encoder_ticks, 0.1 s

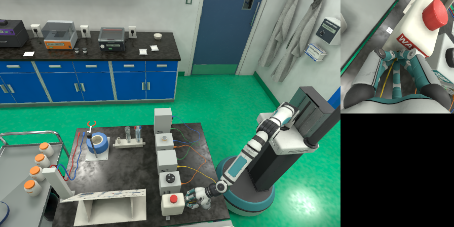R joints -36 71 65 91 -25 39, 781 399 90, 76 3 -65, -15 -96 -22, 12, tips 0 -13 145, 10 -4 144, 5 9 145, -13 14 147, -18 -5 147. Torso joints 727. Base. Camera 1031 849 1330, -14 -69 -71, -99 12 8
1637,2850,2785,3089,1767,2493,12,0,-13,145,10,-4,144,5,9,145,-13,14,147,-18,-5,147,727,0,0,2048

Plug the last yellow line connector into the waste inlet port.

1642,2859,2768,3078,1767,2498,0,0,-12,144,9,-3,144,4,6,143,-7,8,144,-9,-3,144,727,0,0,2048
